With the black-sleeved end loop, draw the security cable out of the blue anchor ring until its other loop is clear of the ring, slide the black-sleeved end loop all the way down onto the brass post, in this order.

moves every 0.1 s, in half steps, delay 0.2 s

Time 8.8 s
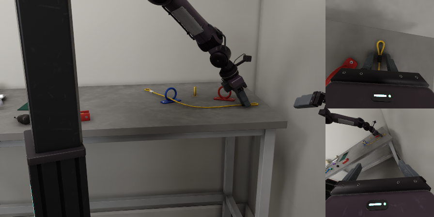C518 R577558415490534594592540495110e531472333 L576603579549587509517500401036e494495539

hold
hold
hold
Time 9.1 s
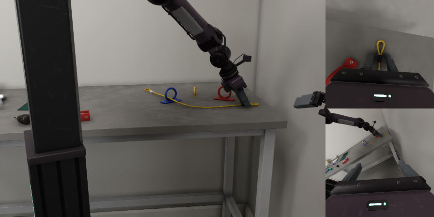C518 R577558415490534594592540495110e531472333 L576603579549587509517500401036e494495539

hold
hold
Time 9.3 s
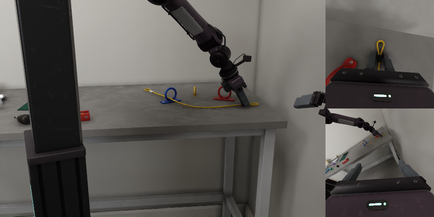C518 R577558415490534594592540495110e531472333 L576603579549587508517500401013e494495539

hold
hold
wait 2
